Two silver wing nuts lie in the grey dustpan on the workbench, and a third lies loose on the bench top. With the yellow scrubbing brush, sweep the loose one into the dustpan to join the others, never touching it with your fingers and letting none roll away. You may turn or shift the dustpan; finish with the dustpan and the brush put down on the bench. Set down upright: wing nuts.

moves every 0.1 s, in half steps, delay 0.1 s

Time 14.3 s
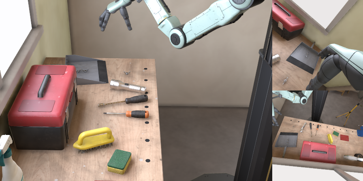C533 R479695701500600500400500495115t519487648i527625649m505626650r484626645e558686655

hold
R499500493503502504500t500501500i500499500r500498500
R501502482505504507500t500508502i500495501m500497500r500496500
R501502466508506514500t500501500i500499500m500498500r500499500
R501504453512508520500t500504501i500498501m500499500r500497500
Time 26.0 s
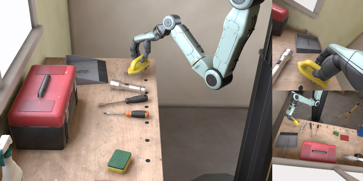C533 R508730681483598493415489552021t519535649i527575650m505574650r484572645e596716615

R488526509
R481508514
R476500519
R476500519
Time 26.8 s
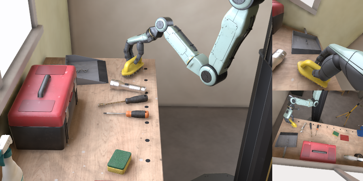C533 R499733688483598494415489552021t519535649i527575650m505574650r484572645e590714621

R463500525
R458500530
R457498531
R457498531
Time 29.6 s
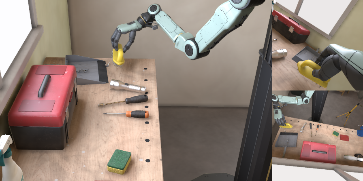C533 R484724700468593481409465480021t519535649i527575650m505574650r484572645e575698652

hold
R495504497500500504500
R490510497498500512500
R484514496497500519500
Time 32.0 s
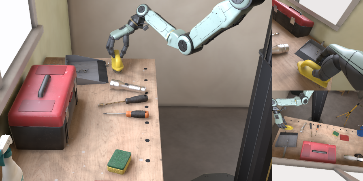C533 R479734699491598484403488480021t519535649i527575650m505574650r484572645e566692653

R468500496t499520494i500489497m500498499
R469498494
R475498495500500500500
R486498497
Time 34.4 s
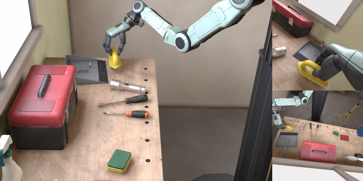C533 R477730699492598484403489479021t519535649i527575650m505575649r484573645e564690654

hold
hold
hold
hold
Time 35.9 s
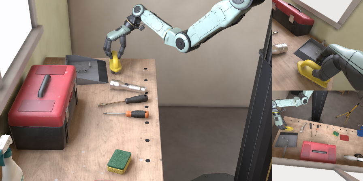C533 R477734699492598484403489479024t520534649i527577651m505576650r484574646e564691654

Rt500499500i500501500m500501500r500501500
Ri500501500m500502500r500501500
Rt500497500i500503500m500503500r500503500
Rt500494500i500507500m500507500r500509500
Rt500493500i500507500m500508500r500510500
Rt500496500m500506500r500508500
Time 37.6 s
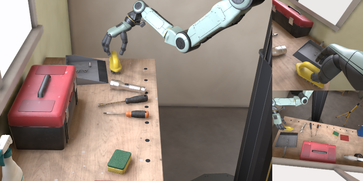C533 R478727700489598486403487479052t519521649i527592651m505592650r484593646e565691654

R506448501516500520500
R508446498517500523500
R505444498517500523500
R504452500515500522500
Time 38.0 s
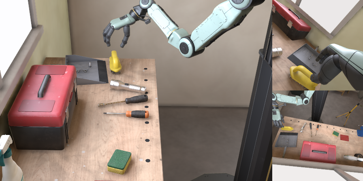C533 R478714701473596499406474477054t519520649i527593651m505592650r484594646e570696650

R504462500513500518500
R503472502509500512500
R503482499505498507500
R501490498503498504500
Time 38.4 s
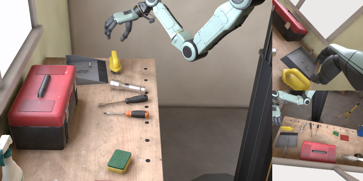C533 R479708702464593505409466475054t519520649i527593651m505592650r484594646e573698648

hold
hold
hold
hold
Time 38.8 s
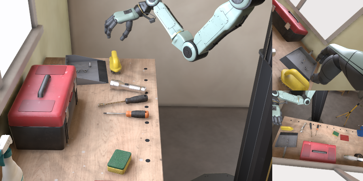C533 R479707701463593506410466474054t519520649i527593651m505592650r484594646e573699648

hold
hold
hold
hold
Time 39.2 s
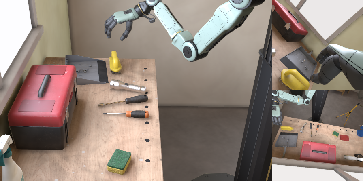C533 R479707701463593506410466474054t519520649i527593651m505592650r484594646e573699648

done
